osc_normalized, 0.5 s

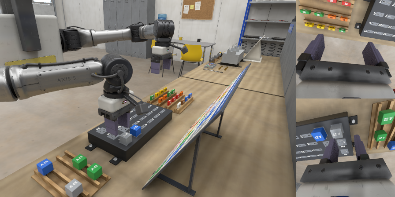R 610 -44 111, 0 0 -100, 0 -100 0, 40. L 533 343 194, 0 0 -100, 0 -100 0, 94. Base. Camera 928 -386 409, -49 77 -41, 84 55 3

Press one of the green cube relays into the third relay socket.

[-0.238, -0.574, -0.069, 0.000, 0.000, 0.000, 0.15, 0.000, 0.000, 0.000, 0.000, 0.000, 0.000, -1.00, 0.000, 0.000, 0.000]
